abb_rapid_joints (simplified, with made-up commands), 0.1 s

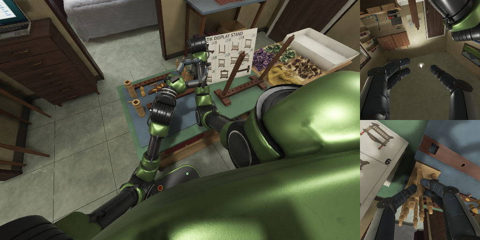R joints 16 35 96 -19 -93 -140, 665 -408 116, 18 10 -98, -50 87 0, 7, tips 0 -14 145, 12 9 147, -12 11 147. L joints -50 13 123 -15 -26 -83, 422 -278 362, 10 -97 23, 95 17 27, 39, tips 0 29 145, 12 -28 146, -12 -27 146. Torso joints 485. Base. Head -26 61. Camera 93 -30 673, 43 -21 -88, -43 -90 0
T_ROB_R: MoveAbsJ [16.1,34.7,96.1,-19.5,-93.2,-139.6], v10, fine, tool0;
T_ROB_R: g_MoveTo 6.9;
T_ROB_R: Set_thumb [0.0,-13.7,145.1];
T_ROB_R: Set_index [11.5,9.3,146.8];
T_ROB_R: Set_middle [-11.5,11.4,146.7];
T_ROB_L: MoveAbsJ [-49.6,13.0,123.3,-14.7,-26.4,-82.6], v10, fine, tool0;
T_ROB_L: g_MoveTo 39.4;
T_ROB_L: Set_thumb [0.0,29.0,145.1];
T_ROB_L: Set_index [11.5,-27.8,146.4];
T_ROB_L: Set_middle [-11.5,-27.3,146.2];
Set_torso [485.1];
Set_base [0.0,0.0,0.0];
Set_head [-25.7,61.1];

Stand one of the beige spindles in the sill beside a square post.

T_ROB_R: g_MoveTo 0.0;
T_ROB_R: Set_thumb [0.0,-1.1,139.9];
T_ROB_R: Set_index [11.5,0.6,143.1];
T_ROB_R: Set_middle [-11.5,1.9,142.7];
T_ROB_L: g_MoveTo 39.7;
T_ROB_L: Set_thumb [0.0,29.3,145.0];
T_ROB_L: Set_index [11.5,-27.5,146.3];
T_ROB_L: Set_middle [-11.5,-27.4,146.1];
Set_base [0.0,0.1,0.0];
Set_head [-25.6,61.1];
